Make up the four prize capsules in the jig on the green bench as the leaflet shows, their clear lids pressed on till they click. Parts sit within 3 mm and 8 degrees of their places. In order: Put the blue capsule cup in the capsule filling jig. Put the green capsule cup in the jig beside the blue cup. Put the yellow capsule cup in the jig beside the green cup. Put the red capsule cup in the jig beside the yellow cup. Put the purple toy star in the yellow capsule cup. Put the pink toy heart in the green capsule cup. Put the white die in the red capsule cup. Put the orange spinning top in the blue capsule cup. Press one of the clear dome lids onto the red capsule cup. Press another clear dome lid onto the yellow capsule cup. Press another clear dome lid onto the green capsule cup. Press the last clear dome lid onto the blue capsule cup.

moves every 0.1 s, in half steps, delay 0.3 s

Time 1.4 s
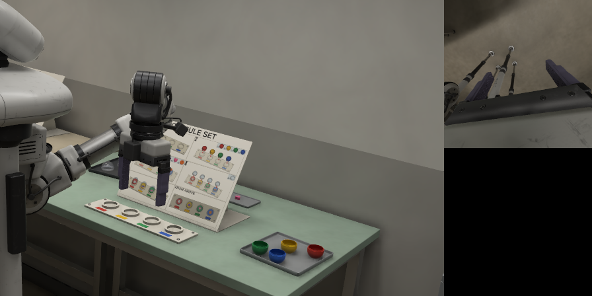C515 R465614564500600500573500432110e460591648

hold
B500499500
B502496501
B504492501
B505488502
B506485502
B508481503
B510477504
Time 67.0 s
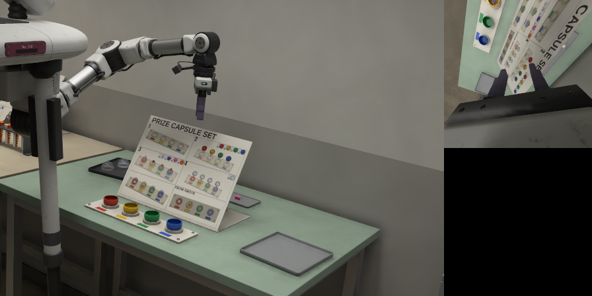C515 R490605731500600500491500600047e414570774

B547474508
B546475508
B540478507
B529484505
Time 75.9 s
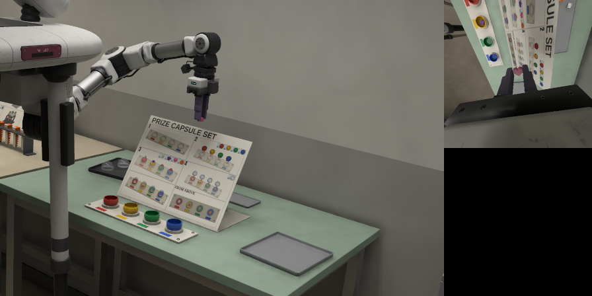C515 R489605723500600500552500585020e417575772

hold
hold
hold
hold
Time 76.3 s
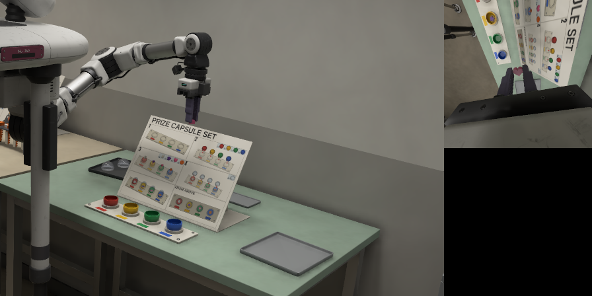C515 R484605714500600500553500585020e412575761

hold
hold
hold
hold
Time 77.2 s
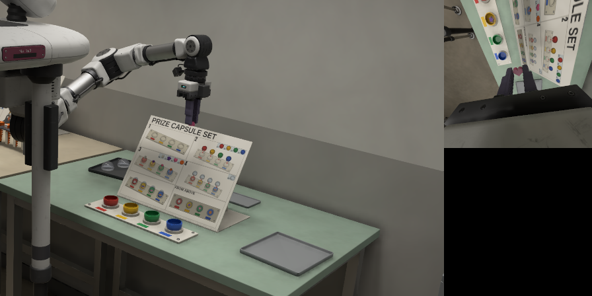C515 R484608714500600500556500583020e412575762

R462598477498576501500
R461598475498582501500e487540520
R464594475500584500500
R462592477500584500500
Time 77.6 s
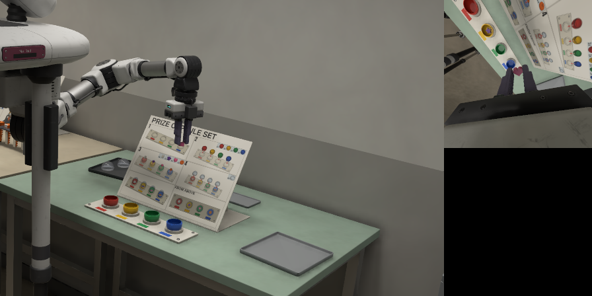C515 R476628709500600500587500548020e410589769

R462596477498582501500
R465598477500578500500
R466594479500570500500
R473580484500554500500
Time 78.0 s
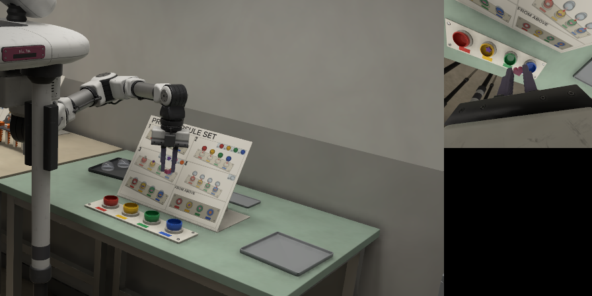C515 R469646704500600500600500495020e409596771

R481564488500538500500
R489546493500522500500
R495530496500512500500
R499514498
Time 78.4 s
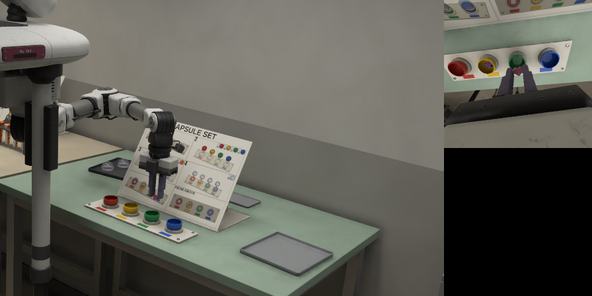C515 R462667700500600500585500447020e408611774

hold
hold
hold
hold
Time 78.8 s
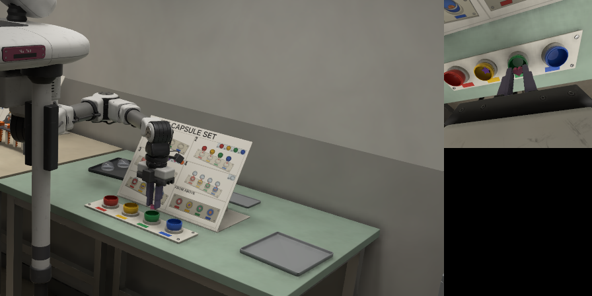C515 R461671699500600500582500443020e408613774

hold
R501500502
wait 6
R500514500500500500496
R503526501500500500509
R503524501
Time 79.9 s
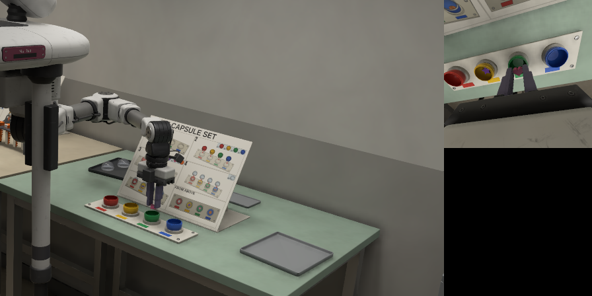C515 R461671700500600500582500443020e408613774

R500514500
hold
hold
R500500500
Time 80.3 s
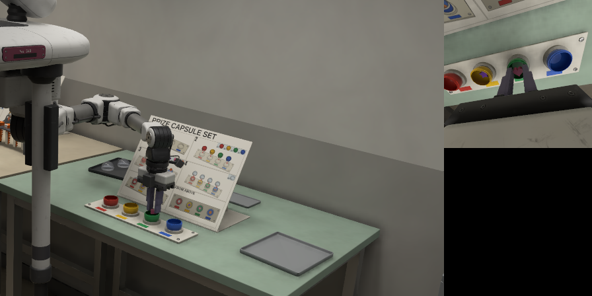C515 R461675700500600500582500443020e409615774

R500500500500500500509
hold
hold
R500500500500500500510
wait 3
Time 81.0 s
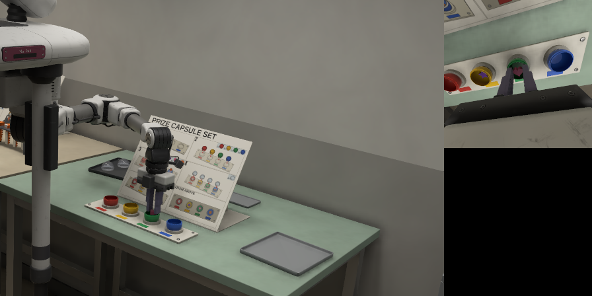C515 R461675700500600500582500443030e408615774

hold
R500500500500500500497
hold
hold
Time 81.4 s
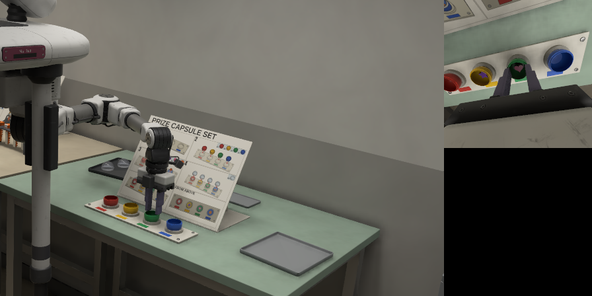C515 R461675700500600500582500443030e408615774

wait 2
R500500500500500500497
hold
R500500500500500500497
hold
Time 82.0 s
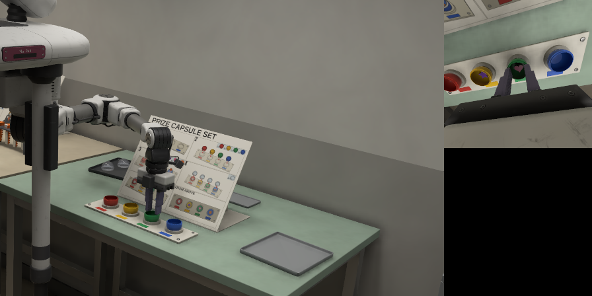C515 R461675700500600500582500443027e408615774

hold
R500500500500500500531
hold
hold
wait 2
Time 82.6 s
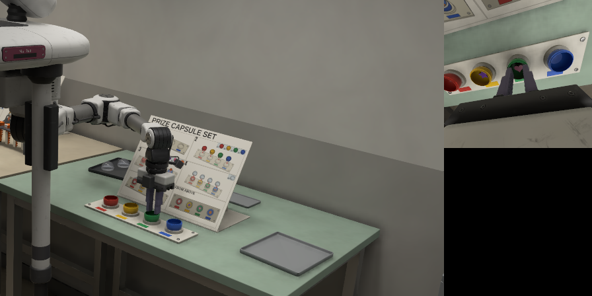C515 R461675700500600500582500443021e408615774

hold
hold
hold
R497500495500500500460
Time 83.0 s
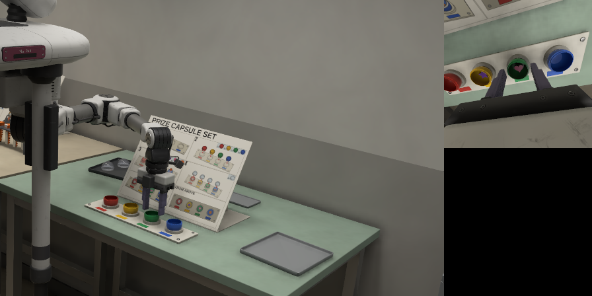C515 R461675700500600500582500443052e408615774

R495500491500500500460
R496500493500500500460
R499502498
R500514500500500500460
R500526500500500500466
R498526501
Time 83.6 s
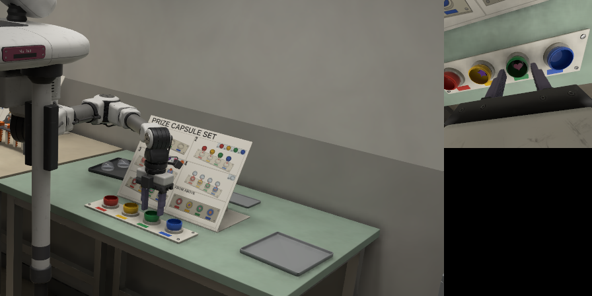C515 R461675699500600500582500443049e409615773

R500520500
hold
hold
hold
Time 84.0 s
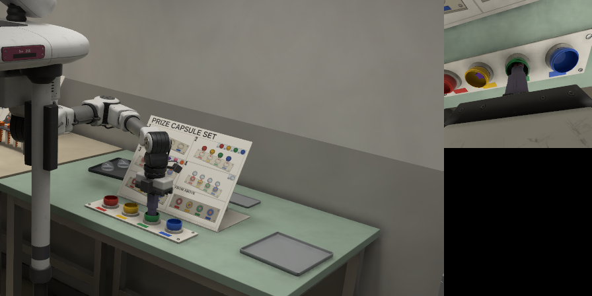C515 R461680699500600500582500443000e409617773

hold
R501502502
R500508500
R500508500
R500500500
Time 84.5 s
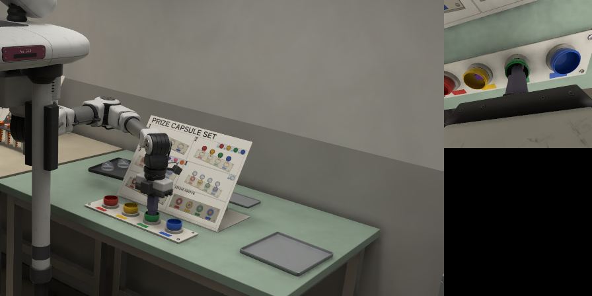C515 R461680699500600500582500443000e409617773

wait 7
R500502500
R501502502
R502502503
R501502506
R501502506501500502500
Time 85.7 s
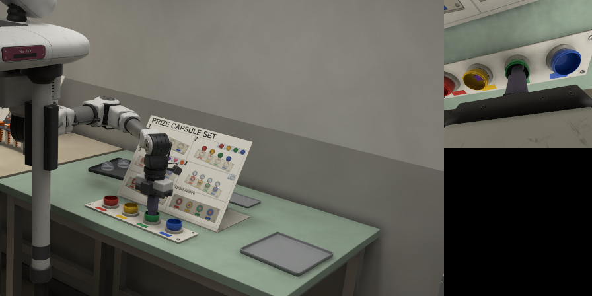C515 R461680699500600500582500443000e409617773

hold
R501502502
hold
hold
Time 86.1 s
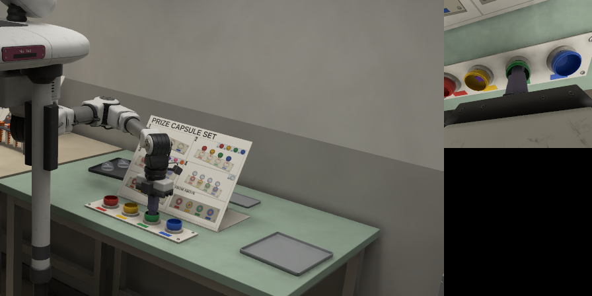C515 R461680700500600500582500443000e409617773

R500498500
R501494502
R501484502
R501476502
R500478500
R502484499500500500540
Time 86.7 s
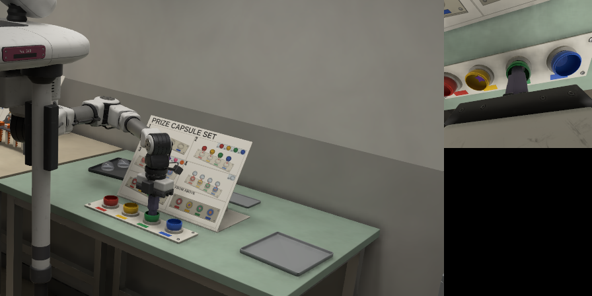C515 R461679700500600500582501443000e409616773

hold
R500498500
hold
hold
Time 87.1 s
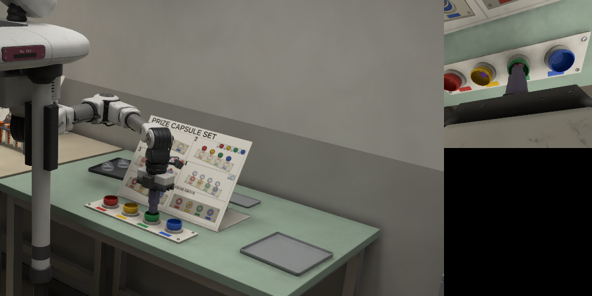C515 R461675700500600500582501443000e409614773

hold
hold
hold
hold
